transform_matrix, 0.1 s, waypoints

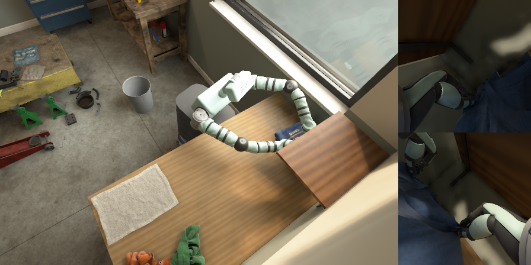R 819 84 78, 55 10 -83, 82 14 56, 0, tips 10 35 104, 17 44 106, 3 36 105. L 847 277 83, 56 10 -82, -81 -15 -57, 0, tips 13 -30 105, 18 -40 105, 6 -43 107. Base. Camera 643 -761 1342, -33 35 -88, 70 71 3
right matrix: -0.175 0.816 0.552 0.819 0.985 0.144 0.099 0.084 0.001 0.560 -0.828 0.078; gripper: 0.000; thumb: 0.010 0.035 0.104; index: 0.017 0.044 0.106; middle: 0.003 0.036 0.105
left matrix: 0.181 -0.806 0.563 0.847 -0.983 -0.149 0.103 0.277 0.001 -0.573 -0.820 0.083; gripper: 0.000; thumb: 0.013 -0.030 0.105; index: 0.018 -0.040 0.105; middle: 0.006 -0.043 0.107
base: 0.000 0.000 0.000

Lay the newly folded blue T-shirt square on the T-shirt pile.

right matrix: -0.176 0.814 0.553 0.819 0.984 0.143 0.103 0.083 0.005 0.562 -0.827 0.081; thumb: 0.015 0.056 0.095; index: 0.016 0.027 0.099; middle: 0.005 0.031 0.101
left matrix: 0.181 -0.809 0.559 0.846 -0.983 -0.151 0.100 0.277 0.003 -0.568 -0.823 0.083; thumb: 0.015 -0.054 0.095; index: 0.016 -0.026 0.098; middle: 0.004 -0.033 0.101
